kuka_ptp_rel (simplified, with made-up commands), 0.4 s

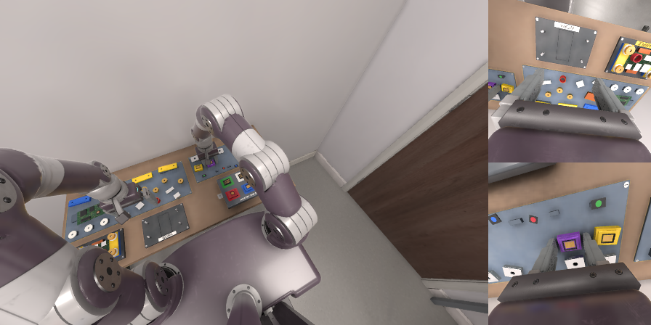R joints -14 47 17 82 0 34 16, 504 -77 20, 0 0 -100, 3 100 0, 50. L joints 6 8 8 132 0 32 -6, 332 219 164, 0 0 -100, 0 100 0, 94. Torso joints 695. Base. Camera 6 -30 738, 49 -24 -84, -43 -90 0

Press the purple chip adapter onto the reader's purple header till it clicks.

R: PTP_REL {A1 -0.03, A2 0.20, A3 0.00, A4 -0.17, A5 -0.02, A6 0.06, A7 0.05}
R: GRIP(28.2)
